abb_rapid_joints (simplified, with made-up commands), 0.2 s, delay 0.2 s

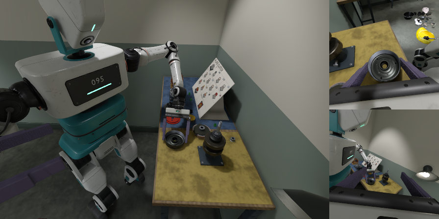R joints 11 43 37 122 -48 87 -39, 329 -229 402, 22 97 -7, 97 -21 14, 128. L joints 71 89 -110 126 -84 22 -42, 351 229 21, 32 -60 -73, -88 -48 0, 111. Torso joints 361. Base. Camera 632 -250 649, -47 64 -61, 80 60 1
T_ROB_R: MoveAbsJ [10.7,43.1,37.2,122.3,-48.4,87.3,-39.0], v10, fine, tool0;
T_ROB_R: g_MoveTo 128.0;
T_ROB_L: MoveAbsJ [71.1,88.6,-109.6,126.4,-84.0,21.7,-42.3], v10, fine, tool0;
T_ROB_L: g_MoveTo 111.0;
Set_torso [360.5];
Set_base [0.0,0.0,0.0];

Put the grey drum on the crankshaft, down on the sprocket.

T_ROB_R: MoveAbsJ [10.6,43.0,37.3,122.4,-48.4,87.4,-39.0], v10, fine, tool0;
T_ROB_L: MoveAbsJ [71.7,89.4,-108.6,127.1,-82.7,23.4,-43.1], v40, fine, tool0;
T_ROB_L: g_MoveTo 101.0;
